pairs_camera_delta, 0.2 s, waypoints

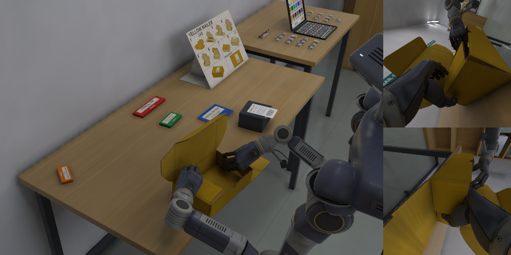R 133 142 1574, -69 23 69, -54 48 -70, 0, tips 15 39 124, 21 51 126, 4 50 125, -12 49 121, -27 48 109. L -15 195 1416, -25 16 96, -55 79 -27, 64, tips 15 -8 124, 20 -86 125, 4 -86 125, -12 -87 122, -28 -88 109. Base. Camera 1040, 1 -82 -57

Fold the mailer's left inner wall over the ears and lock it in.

R: position x=-1 y=+3 z=+2 rotation rx=+0.2 ry=-0.2 rz=+0.4 thumb thumb_x=+0 thumb_y=+33 thumb_z=-17 index index_x=-2 index_y=-23 index_z=-11 middle middle_x=+0 middle_y=-9 middle_z=-5 ring ring_x=+0 ring_y=-2 ring_z=-1 little little_x=+3 little_y=-2 little_z=-1 | L: position x=+0 y=+3 z=+4 rotation rx=-1.5 ry=-1.2 rz=+1.3 grip=-20 thumb thumb_x=+0 thumb_y=-11 thumb_z=+0 index index_x=+1 index_y=+11 index_z=+0 middle middle_x=+0 middle_y=+11 middle_z=+0 ring ring_x=+0 ring_y=+11 ring_z=+0 little little_x=+0 little_y=+11 little_z=+0 | base forward=+1 left=+0 turn_left=+0.0
